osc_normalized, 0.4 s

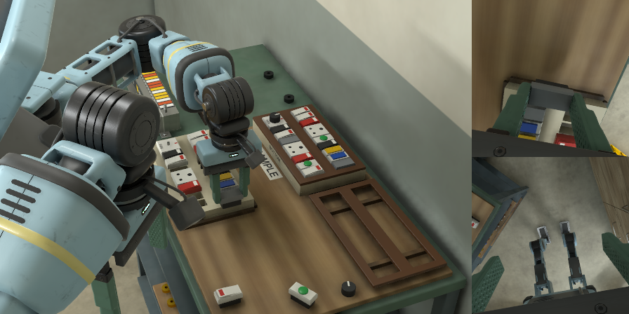R 428 -62 359, 0 0 -100, 0 -100 0, 110. L 367 399 93, 0 -1 -100, -76 -65 1, 44. Base. Camera 726 -528 934, -28 75 -60, 94 34 -2

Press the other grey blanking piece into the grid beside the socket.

[0.000, 0.000, 0.000, 0.000, 0.000, 0.000, -1.00, -0.347, 0.330, -0.003, 0.000, 0.000, 0.000, 0.39, 0.000, 0.000, 0.000]
